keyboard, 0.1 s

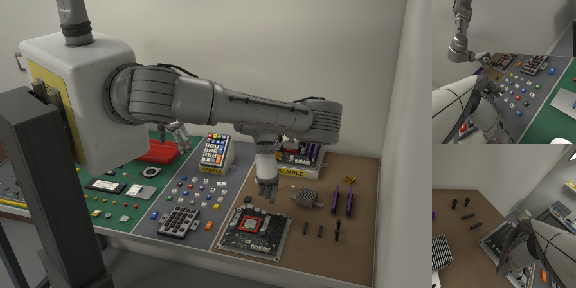R 118 818 1023, 0 100 -1, -8 -1 -100, 0, tips 18 40 122, 19 64 123, 7 48 68, -11 46 61. L -215 747 1274, 0 100 0, -76 0 65, 104, tips 9 10 133, 25 -112 135, 7 -113 135, -11 -113 131. Base. Camera 880, -4 51 86, 100 7 0

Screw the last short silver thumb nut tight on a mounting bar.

R> a4 f3 s11 q10 x1
